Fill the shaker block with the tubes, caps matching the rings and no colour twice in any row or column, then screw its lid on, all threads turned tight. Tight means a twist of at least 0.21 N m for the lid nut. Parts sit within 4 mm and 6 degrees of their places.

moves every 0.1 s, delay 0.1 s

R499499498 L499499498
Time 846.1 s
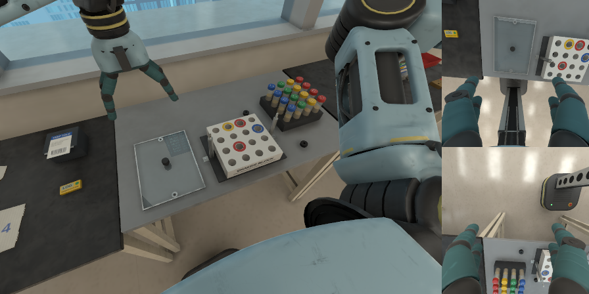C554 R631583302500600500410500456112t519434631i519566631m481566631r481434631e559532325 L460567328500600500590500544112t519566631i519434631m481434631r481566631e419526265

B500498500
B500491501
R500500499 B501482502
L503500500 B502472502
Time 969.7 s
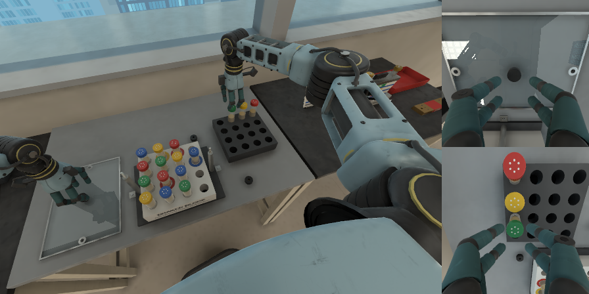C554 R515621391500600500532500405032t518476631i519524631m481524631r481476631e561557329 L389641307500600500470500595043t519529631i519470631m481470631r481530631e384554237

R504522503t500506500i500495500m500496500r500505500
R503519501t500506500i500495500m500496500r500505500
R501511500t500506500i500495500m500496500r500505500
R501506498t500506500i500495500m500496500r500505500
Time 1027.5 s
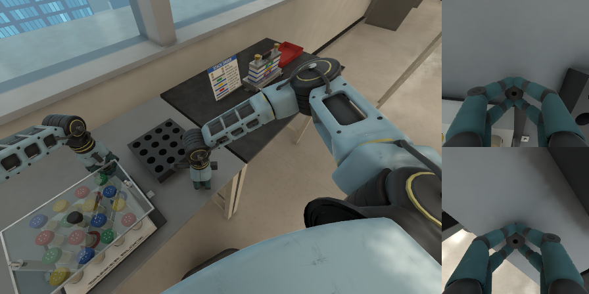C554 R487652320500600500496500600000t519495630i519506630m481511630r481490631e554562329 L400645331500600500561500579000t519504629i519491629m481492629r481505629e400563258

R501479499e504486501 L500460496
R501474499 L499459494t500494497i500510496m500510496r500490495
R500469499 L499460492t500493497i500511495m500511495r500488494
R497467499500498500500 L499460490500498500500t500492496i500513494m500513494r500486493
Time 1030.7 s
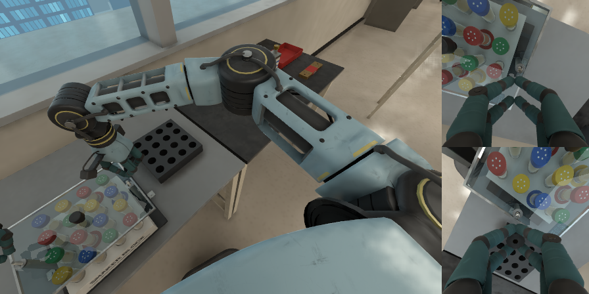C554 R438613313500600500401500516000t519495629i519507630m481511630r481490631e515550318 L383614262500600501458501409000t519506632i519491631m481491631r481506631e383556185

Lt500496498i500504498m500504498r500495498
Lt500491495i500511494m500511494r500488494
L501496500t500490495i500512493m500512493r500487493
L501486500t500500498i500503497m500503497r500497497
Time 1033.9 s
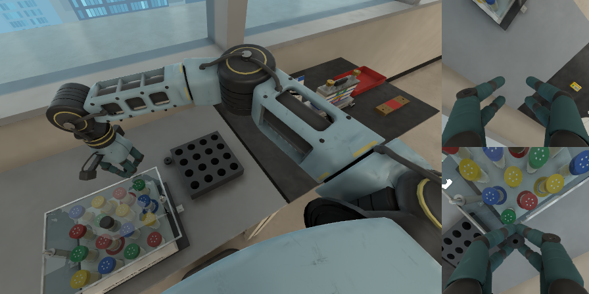C554 R439614312500600500401500516000t519495629i519507630m481511630r481490631e515550317 L348584289500600500460501408032t519524631i519476631m481475631r481524631e382540219

hold
hold
hold
hold
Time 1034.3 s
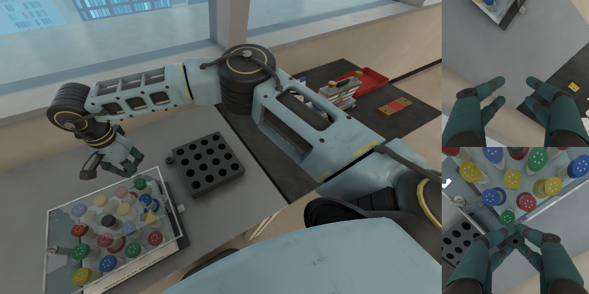C554 R438613313500600501401500516000t519495629i519507630m481511630r481490631e515550319 L348583290500600501460501408032t519524631i519476631m481475631r481524631e381540221

hold
hold
hold
hold
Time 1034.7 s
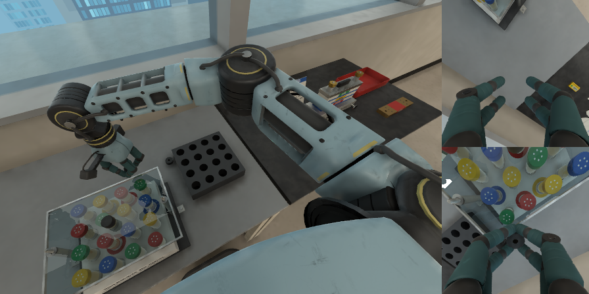C554 R439614312500600500401500516000t519495630i519507630m481511630r481490631e515550318 L348584290500600500460500408032t519524631i519476631m481475631r481524631e382540221

hold
hold
R510499498 L511503505500509500500t500507500i500493500m500493500r500507500
R519499495 L523508510500519501500t500513500i500487500m500487500r500513500
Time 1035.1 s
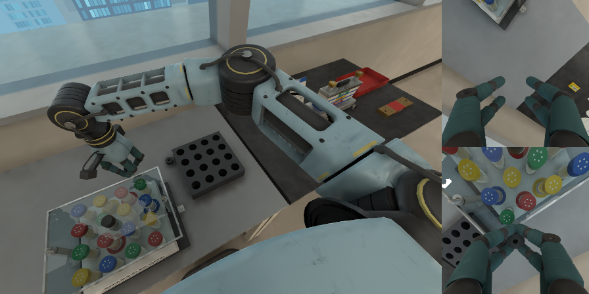C554 R439614313500600500401500516000t519495629i519507630m481511630r481490631e515550318 L348584290500600500460501408032t519524631i519476631m481475631r481524631e382540221

R533498492 L539514518500530501500
R544498490 L550519525500537501500m500492500
R553498488t500507497i500486493m500486494r500515493 L558523529500543500500
R557498487t500509496i500484492m500484493r500517492 L561524531500548500500
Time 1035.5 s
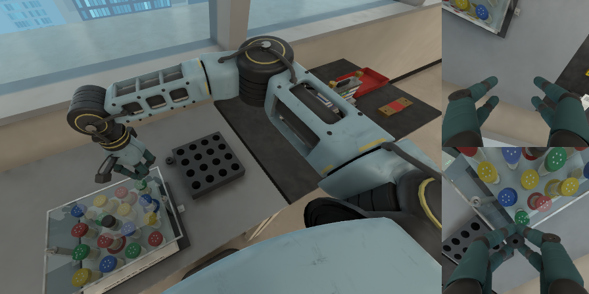C554 R449613310500600501401499516000t519495630i519507630m481511630r481490631e522549322 L360589296499600500432500427056t519537631i519464631m481463631r481536631e382541222

R559498487i500483491m500483492r500518491 L561526531500552499500
R559498486 L561525531500555499500
R559498486499500499500t499510495 L561525531500556499500e509503532
R559498486 L562525532500557500500
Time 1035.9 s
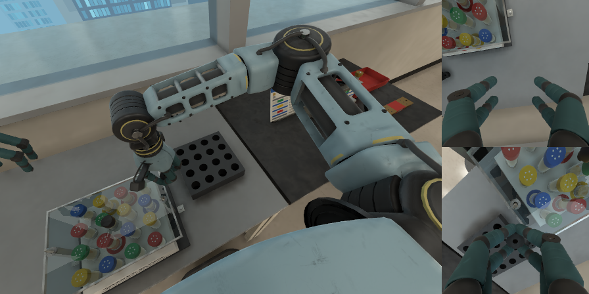C554 R467613305499600501401499516000t519495630i519506630m481510630r481490631e538547328 L380598306500600500402500478057t519537631i519463631m481463631r481537631e382543228

R557498487 L562526532500556500500
R553498487 L562526532500555500500
R543499490 L562525531500553499500
R533499492 L561525531501550499500
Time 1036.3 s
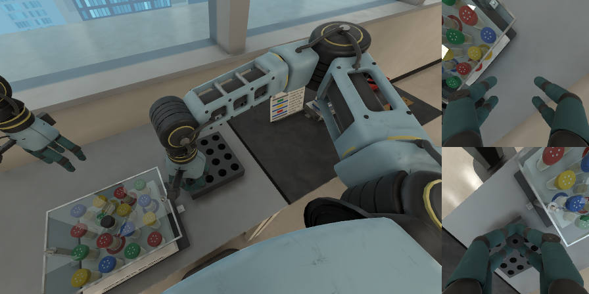C554 R485612301499600500401499515000t519495630i519506630m481510630r481490631e554546329 L400606317499600499409500542057t519537631i519463631m481463631r481537631e387545240

R520499495 L561525531501545499500
Rt500508496i500486492m500486493r500516492 L561526532501540500500
Rt500506497i500488494m500489495r500513494 L561526532501531500500
L560526532501523500500
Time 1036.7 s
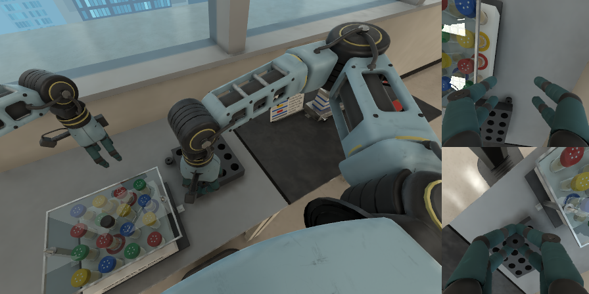C554 R492612299500600500401500516000t519495630i519506630m481511630r481490631e561546329 L421615327500600499442500582058t519537631i519463631m481463631r481537631e395549254

R500500499 L560526531
L558527530501506500500
L548535524
L534542518
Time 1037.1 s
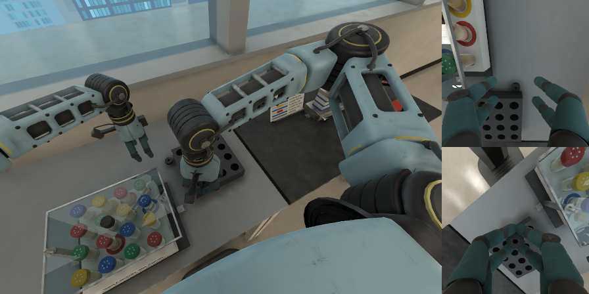C554 R492612299500600500401500516000t519495630i519507630m481511630r481490631e561546329 L441624337500600499456501590058t519537631i519463631m481463631r481537631e409554267

L518543509
L507537504
L501523500
L499511499
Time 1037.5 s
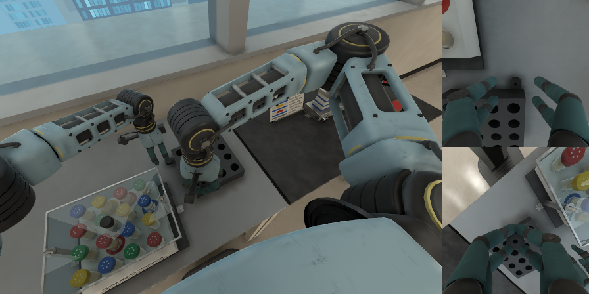C554 R492612299500600500401500516000t519495630i519507630m481511630r481490631e560546329 L447638341500600499456500590058t519537631i519463631m481463631r481537631e420563272

hold
hold
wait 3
L498499499
hold
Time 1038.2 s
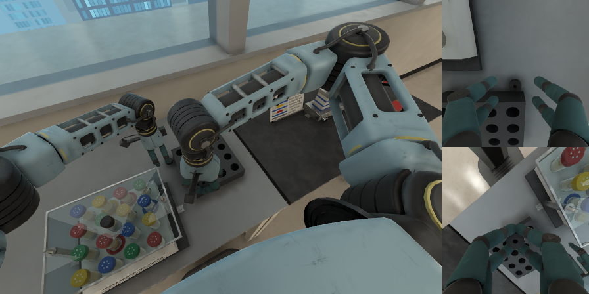C554 R492612299500600500401500516000t519495630i519507630m481511630r481490631e561546329 L447640341500600500456500590058t519537631i519463631m481463631r481537631e420564272

hold
hold
L500509498t500495500i500505500m500505500r500495500
L499518498
L499526498t500495500i500505500m500505500r500495500
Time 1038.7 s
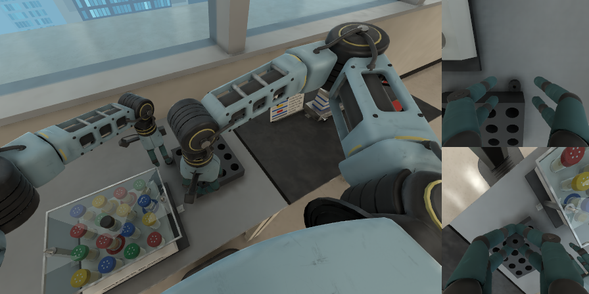C554 R492612299500600500401500516000t519495630i519507630m481511630r481490631e561546329 L447640341500600500456500590056t519536631i519464631m481463631r481536631e420564272

L499528498t500495500i500505500m500505500r500495500
L500526498t500495500i500505500m500505500r500495500
L500522498t500495500i500505500m500505500r500495500
L500514499t500495500i500505500m500505500r500495500
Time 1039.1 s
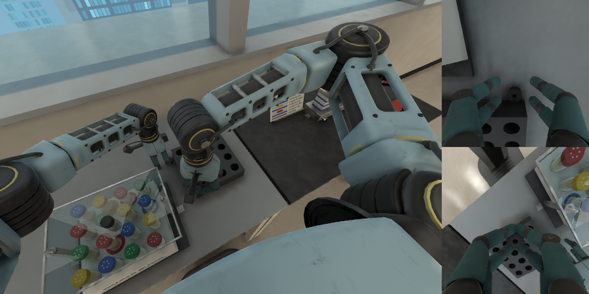C554 R492612299500600500401500516000t519495630i519507630m481511630r481490631e561546329 L447649341500600500456500590044t519530631i519470631m481469631r481530631e423569272

L500508499t500495500i500505500m500505500r500495500
Lt500495500i500505500m500505500r500495500
L500501498t500495500i500505500m500505500r500495500
Lt500495500i500505500m500506500r500495500
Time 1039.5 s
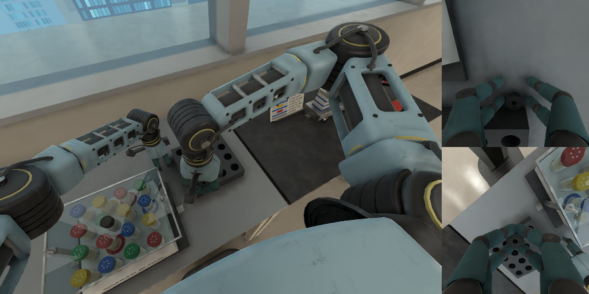C554 R492612299500600500401500516000t519495630i519507630m481511630r481490631e561546329 L447653341500600500456500590032t519524631i519475631m481474631r481525631e425572272

L500500498t500495500i500505500m500506500r500495500
Lt500495500i500505500m500506500r500495500
Lt500495500i500505500m500500499r500501500
Lt500495500i500505500r500501500
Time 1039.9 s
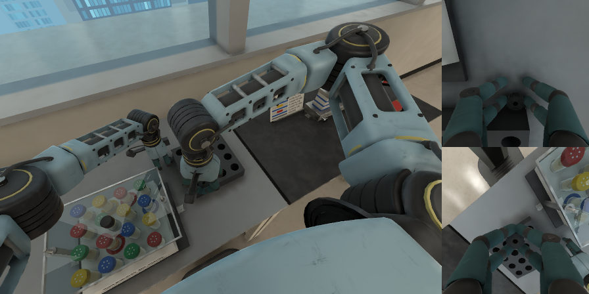C554 R492612299500600500401500516000t519495630i519507630m481511630r481490631e561546329 L447653341500600500456500590021t519518631i519481631m481479632r481521631e425572272

Lt500495500i500505500
L499498498t500495500i500505500
L497497497t500495500i500505500
L493496495t500495500i500505500m500499501
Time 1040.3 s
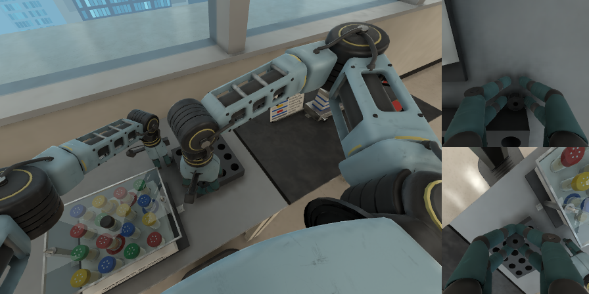C554 R492612299500600500401500516000t519495630i519507630m481511630r481490631e561546329 L447653341500600500456500590009t519512631i519486631m481478631r481522631e425572272

L489497492t500495500i500505500
L486499491t500495500i500505500
L486500492i500505500
L490501494t500497498i500504498m500506498r500494498
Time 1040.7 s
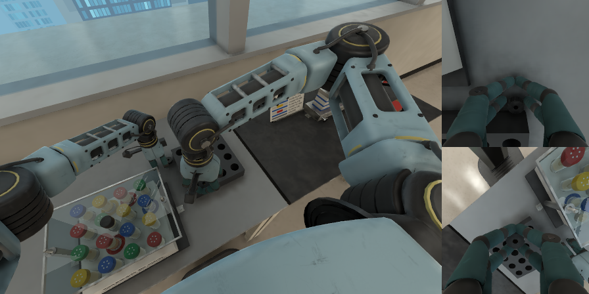C554 R492612299500600500401500516000t519495630i519507630m481511630r481490631e561546329 L443653339500600500456500590000t519506632i519492632m481477632r481522631e420571270

L494502496t500496498i500506497m500508498r500492498
Lt500499500i500504499m500506500r500495500
Lt500499500r500497501
Lm500503501r500498501
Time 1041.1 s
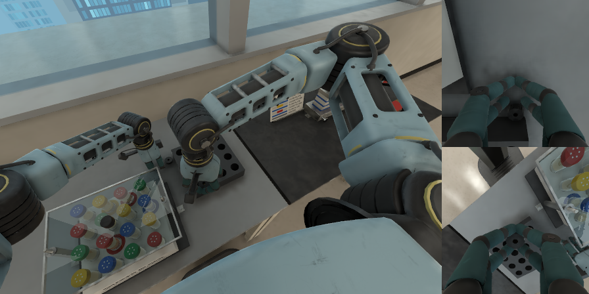C554 R492612299500600500401500516000t519495630i519507630m481511630r481490631e561546329 L441653338500600500456500590000t519505631i519492631m481483630r481516630e419571270

Lm500504500r500496500
Lm500505500r500495500
L500499498m500505500
Lm500505500r500496500
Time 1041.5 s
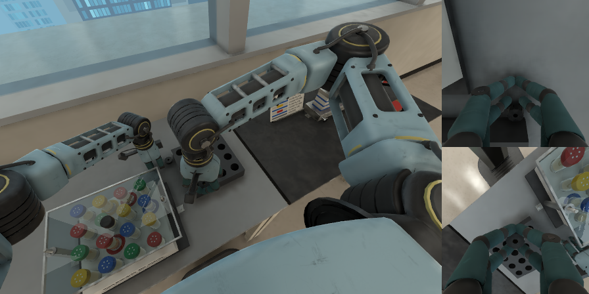C554 R492612299500600500401500516000t519495630i519507630m481511630r481490631e561546329 L441654338500600500456500590000t519506632i519493632m481487631r481513631e419571270

Lm500505500r500496500
Lm500505500r500495500
Lt500513499i500489499m500491500r500509500
Lt500519499i500481499m500481500r500518500
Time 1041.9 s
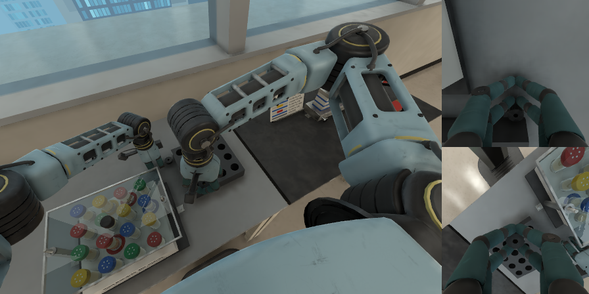C554 R492612299500600500401500516000t519495630i519507630m481511630r481490631e561546329 L441653338500600500456500590000t519506632i519493632m481492631r481509631e418571270

Lt500519499
Lt500511500
hold
hold
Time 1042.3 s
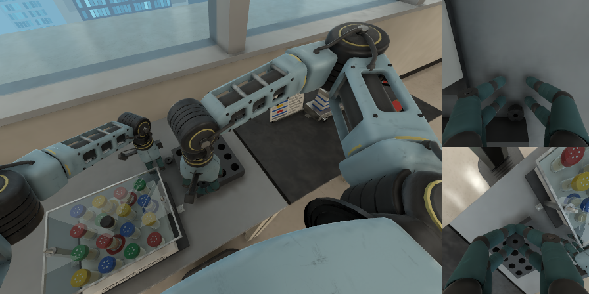C554 R492612299500600500401500516000t519495630i519507630m481511630r481490631e561546329 L441653338500600500456500590033t519525631i519476631m481475631r481525631e418571270

hold
L500499499
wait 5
L500498498
hold
hold
L501500500
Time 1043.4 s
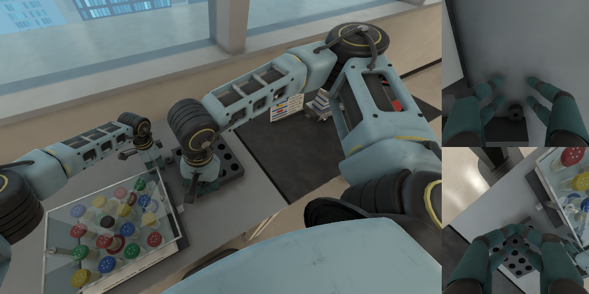C554 R492612299500600500401500516000t519495630i519507630m481511630r481490631e561546329 L441653338500600500456500590036t519526631i519474631m481473631r481527631e418571270

L504500501
L508501503
L512500505
L514500506
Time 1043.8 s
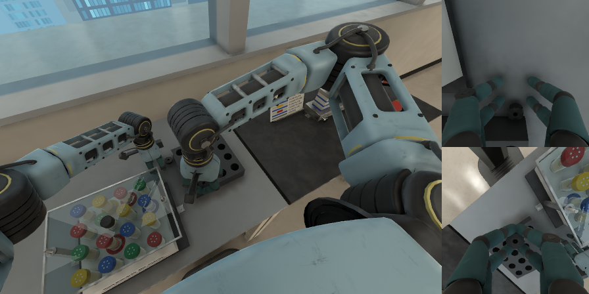C554 R492612299500600500401500516000t519495630i519507630m481511630r481490631e561546329 L442653339500600500456500590036t519526631i519474631m481473631r481527631e420571270

L512499506
L509500504
L506500502
hold
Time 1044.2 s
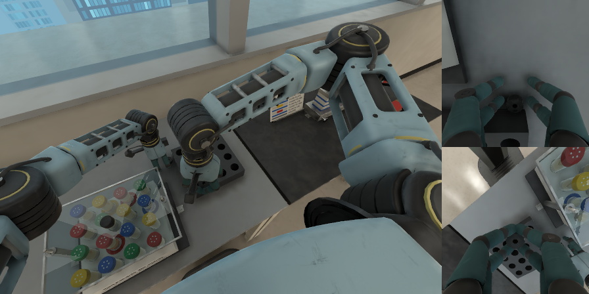C554 R491612299500600500401500516000t519495630i519507630m481511630r481490631e561546329 L446653341500600500456500590036t519526631i519474631m481473631r481527631e425572272

hold
hold
L500498498t500495500i500505500m500505500r500495500
hold
Lt500495500i500505500m500505500
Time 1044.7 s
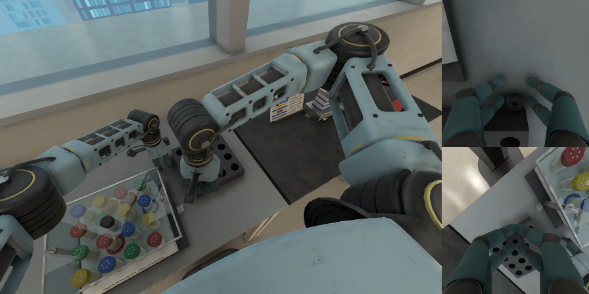C554 R492612299500600500401500516000t519495630i519507630m481511630r481490631e561546329 L447654341500600500456500590035t519526631i519474631m481474631r481526631e426572272

Lt500495500i500505500m500505500r500495500
Lt500495500i500505500m500505500r500495500
Lt500495500i500505500m500501500r500498500
Lt500495500i500505500r500501500
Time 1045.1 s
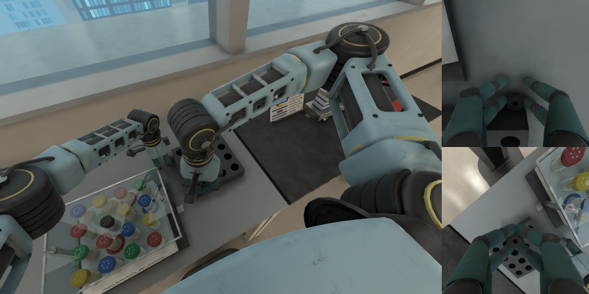C554 R492612299500600500401500516000t519495630i519507630m481511630r481490631e561546329 L447653341500600500456500590022t519519631i519481631m481479631r481521631e425572272

Lt500495500i500505500
Lt500495500i500505500
Lt500495500i500505500
Lt500495500i500505500
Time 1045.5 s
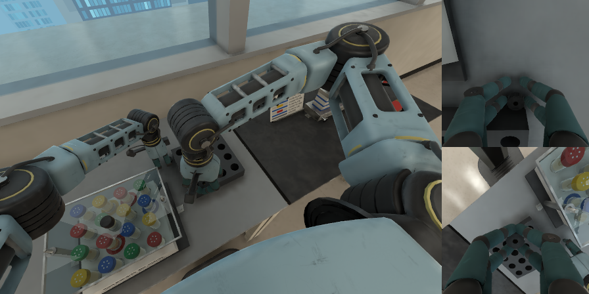C554 R492612299500600500401500516000t519495630i519507630m481511630r481490631e561546329 L447653341500600500456500590010t519513631i519486631m481478631r481522631e425572272

Lt500495500i500505500
Lt500495500i500505500
L500500498t500496500i500505500
Lt500499499i500502499m500504499r500497499
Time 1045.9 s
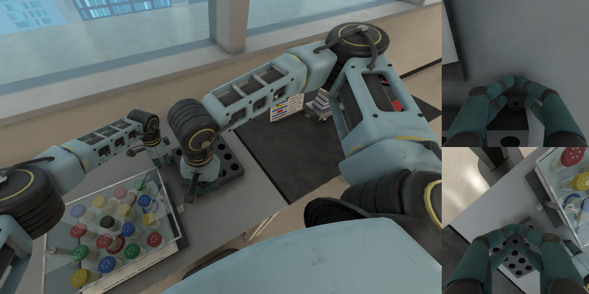C554 R492612299500600500401500516000t519495630i519507630m481511630r481490631e561546329 L447653341500600500456500590000t519507631i519492631m481479631r481523631e425572272

Lt500495497i500508496m500510497r500490497
Lt500498498i500504497m500506498r500494498
Li500503498
Lr500495499
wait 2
Lm500505499
hold
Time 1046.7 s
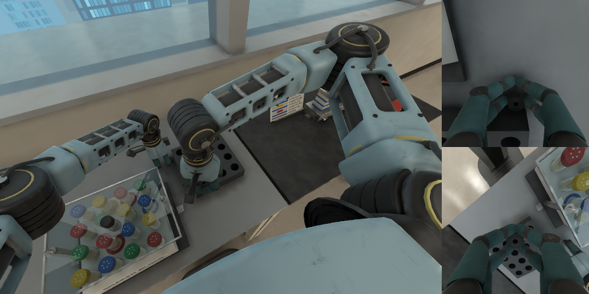C554 R492612299500600500401500516000t519495630i519507630m481511630r481490631e561546329 L447654341500600500456500590000t519506630i519493630m481480631r481521631e425572272

hold
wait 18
L499498498
L497497497
L493496495
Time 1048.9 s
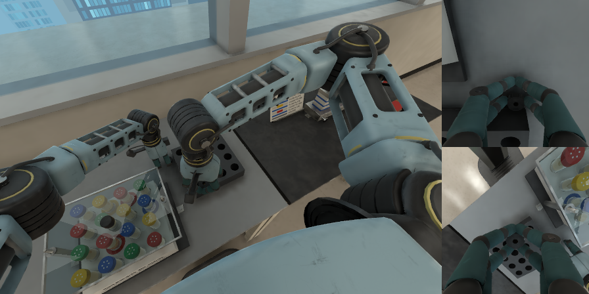C554 R492612299500600500401500516000t519495630i519507630m481511630r481490631e561546329 L446653341500600500456500590000t519506630i519493630m481480631r481521631e425572272

L489497493
L487498492
L487500492
L490501493
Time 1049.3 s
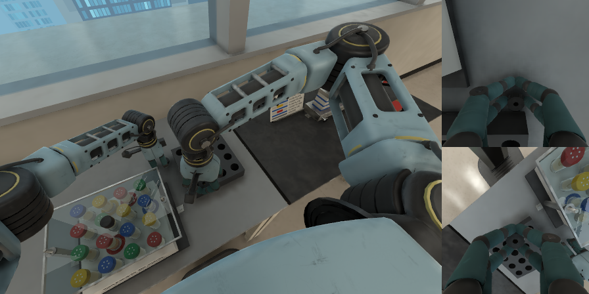C554 R492612299500600500401500516000t519495630i519507630m481511630r481490631e561546329 L443653340500600500456500590000t519506630i519493630m481480631r481521631e422571271

L493502495
hold
hold
hold
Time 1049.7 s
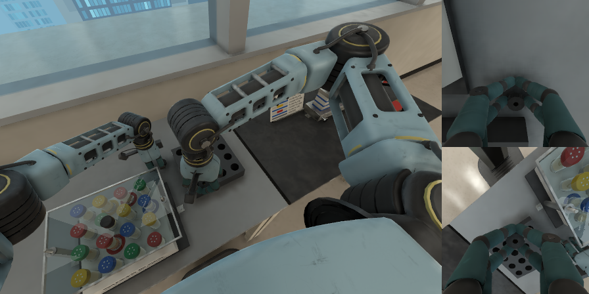C554 R492612299500600500401500516000t519495630i519507630m481511630r481490631e561546329 L441654338500600500456500590000t519506630i519493630m481480631r481521631e419571270

hold
Lt500499500i500502499m500504499r500496499
Lt500507500i500495500m500501499r500499499
L500499499t500516501i500486501m500496500r500502500
Lt500518501i500483501m500495500r500504500
Lm500495500
